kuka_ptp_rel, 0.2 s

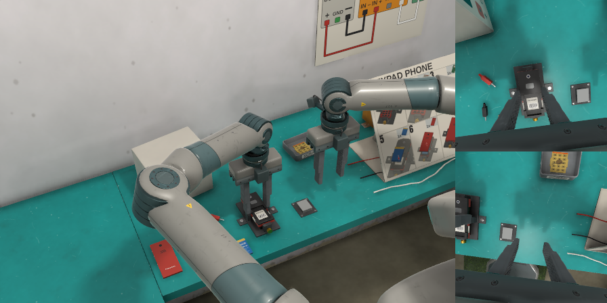R joints 100 22 -96 89 -80 88 -118, 644 -75 94, 0 0 -100, 7 -100 0, 56. L joints 103 26 -108 89 102 -78 64, 660 131 45, 0 0 -100, 7 -100 0, 47. Torso joints 569. Camera -277 481 1097, 73 -22 -65, -33 -94 -6

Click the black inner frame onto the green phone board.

L: PTP_REL {A1 0.04, A2 0.07, A3 -0.04, A4 0.21, A5 -0.16, A6 0.08, A7 0.19}
L: GRIP(62.0)
